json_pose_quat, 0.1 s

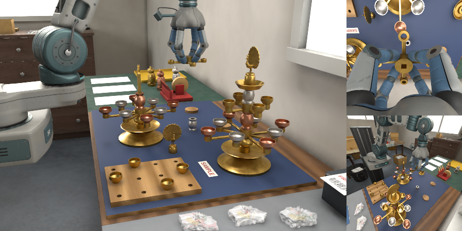R 610 176 276, 0 0 -100, 71 70 1, 31, tips 0 -25 156, 24 0 156, 0 25 157, -26 0 157. Base. Camera 270 -872 460, 25 91 -33, 96 -27 0
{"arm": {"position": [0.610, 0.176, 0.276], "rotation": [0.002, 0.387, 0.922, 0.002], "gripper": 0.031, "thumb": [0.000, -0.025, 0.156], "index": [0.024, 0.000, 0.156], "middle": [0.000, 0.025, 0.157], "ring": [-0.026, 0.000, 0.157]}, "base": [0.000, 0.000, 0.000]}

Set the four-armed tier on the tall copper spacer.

{"arm": {"position": [0.559, 0.172, 0.297], "rotation": [-0.002, 0.387, 0.922, -0.001], "gripper": 0.016, "thumb": [0.000, -0.019, 0.153], "index": [0.012, 0.000, 0.151], "middle": [0.000, 0.012, 0.151], "ring": [-0.012, 0.000, 0.151]}}
